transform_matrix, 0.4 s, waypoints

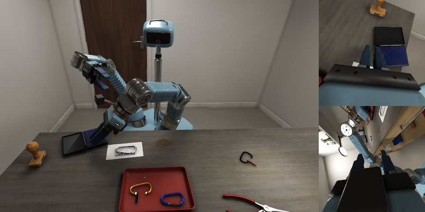R 457 108 1043, -3 96 -28, 7 -28 -96, 50. L 642 305 935, 63 -35 -70, -52 -86 -3, 14. Camera 848 766 1312, -67 -57 -47, -66 75 3
right matrix: 0.997 0.069 -0.031 0.457 0.049 -0.280 0.959 0.108 0.057 -0.958 -0.282 1.043; gripper: 0.050
left matrix: 0.584 -0.516 0.626 0.642 -0.382 -0.856 -0.349 0.305 0.716 -0.035 -0.697 0.935; gripper: 0.014

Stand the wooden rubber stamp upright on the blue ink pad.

right matrix: 0.997 0.069 -0.031 0.457 0.049 -0.279 0.959 0.108 0.057 -0.958 -0.282 1.043
left matrix: 0.326 -0.311 0.893 0.746 -0.108 -0.950 -0.291 0.230 0.939 -0.002 -0.344 0.962
